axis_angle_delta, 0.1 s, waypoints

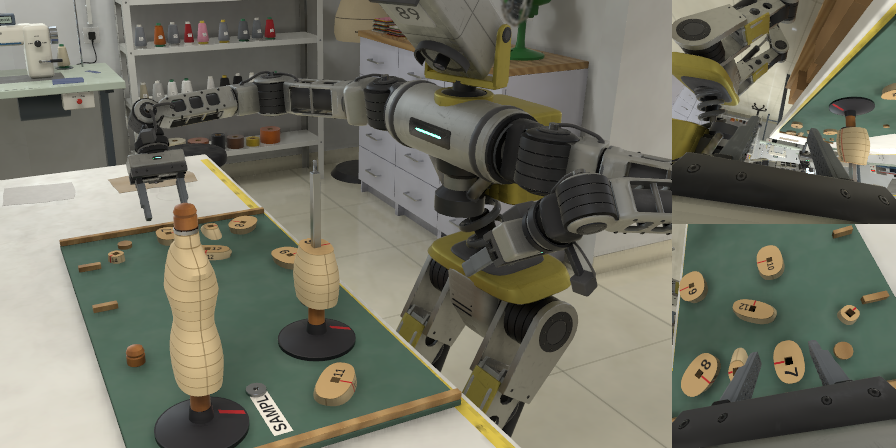R 477 -367 71, 4 61 -79, 100 -7 0, 64. L 200 282 159, 0 -74 -67, 100 0 0, 65. Base. Camera 874 1023 613, -46 -81 -38, -87 49 0

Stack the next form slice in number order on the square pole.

right position: 0.0 0.0 -1.1; rotation: 0.56 -0.20 0.81 0.5
left position: 0.0 0.0 0.0; rotation: 0.32 0.65 -0.69 0.5
base: 0.0 0.0 0.0
